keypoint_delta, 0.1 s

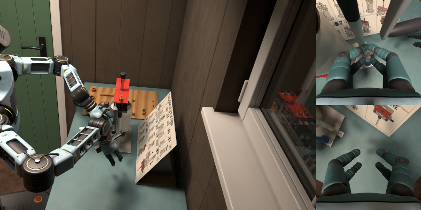R -74 962 939, 28 94 20, 56 0 -83, 34, tips 19 -25 131, 19 25 131, -19 25 131, -19 -25 131. L -111 936 1111, 69 71 -15, -22 1 -98, 0, tips 19 6 130, 19 -7 130, -19 -12 131, -19 10 131. Base. Camera 1870, 7 57 82, 99 -13 0

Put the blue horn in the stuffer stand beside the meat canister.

R500500500497500504502500497m500500500r500499500 L499503500t500498499i500503499m500505498r500495498 B500500500
